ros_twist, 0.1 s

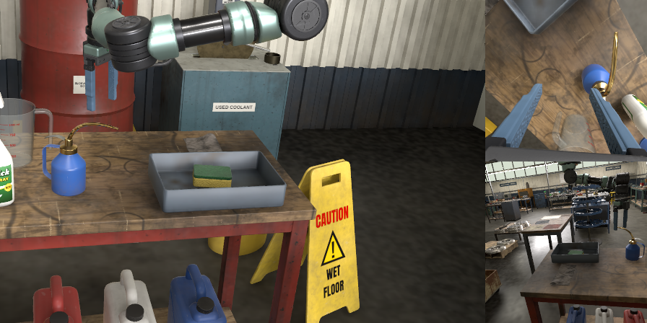R 392 301 212, 6 -3 -100, -73 68 -7, 70. Camera -1005 468 731, 85 -32 -42, -30 -95 12

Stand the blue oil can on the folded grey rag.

twist: {linear: {x: -0.094, y: 0.187, z: 0.009}, angular: {x: 0.07, y: 0.13, z: 0.44}}
gripper: {position: 0.070}
